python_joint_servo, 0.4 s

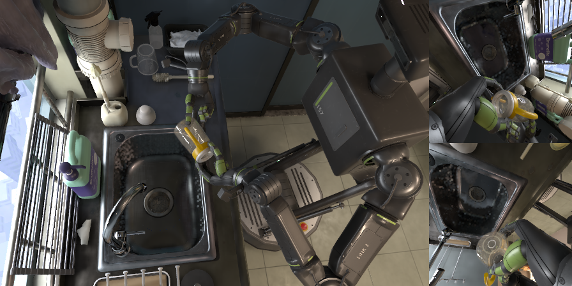R joints 52 55 -47 110 -78 66 -16, 474 -111 191, 38 92 -11, -31 1 -95, 68, tips 10 3 125, 22 88 128, 6 85 126, -10 43 56, -22 41 51. L joints 52 39 -56 124 -122 61 -16, 453 -14 196, 24 -97 -9, -35 -18 92, 57, tips 14 -10 124, 26 -83 125, 7 -82 126, -10 -43 56, -22 -41 51. Torso joints 394. Base. Camera 604 323 1015, -20 -40 -89, -96 26 10
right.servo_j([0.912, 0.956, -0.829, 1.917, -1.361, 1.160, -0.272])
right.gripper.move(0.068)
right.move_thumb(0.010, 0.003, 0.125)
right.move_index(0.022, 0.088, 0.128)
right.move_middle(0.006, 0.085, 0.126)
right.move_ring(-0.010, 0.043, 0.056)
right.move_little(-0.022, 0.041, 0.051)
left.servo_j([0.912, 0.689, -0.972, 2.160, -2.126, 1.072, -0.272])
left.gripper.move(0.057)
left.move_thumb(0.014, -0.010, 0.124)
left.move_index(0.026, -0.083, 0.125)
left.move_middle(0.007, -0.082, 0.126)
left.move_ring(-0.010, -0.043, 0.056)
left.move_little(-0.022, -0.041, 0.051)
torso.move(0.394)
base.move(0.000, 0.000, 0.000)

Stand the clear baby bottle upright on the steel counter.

right.servo_j([0.913, 0.956, -0.828, 1.899, -1.347, 1.173, -0.279])
right.gripper.move(0.082)
right.move_thumb(0.014, -0.007, 0.125)
right.move_index(0.022, 0.096, 0.127)
right.move_middle(0.005, 0.098, 0.125)
right.move_ring(-0.010, 0.042, 0.058)
right.move_little(-0.022, 0.040, 0.053)
left.servo_j([0.904, 0.690, -0.972, 2.167, -2.137, 1.061, -0.270])
left.gripper.move(0.042)
left.move_thumb(0.019, -0.051, 0.114)
left.move_index(0.022, -0.063, 0.122)
left.move_middle(0.007, -0.061, 0.119)
left.move_ring(-0.010, -0.043, 0.055)
left.move_little(-0.021, -0.041, 0.051)
base.move(0.000, 0.000, -0.001)
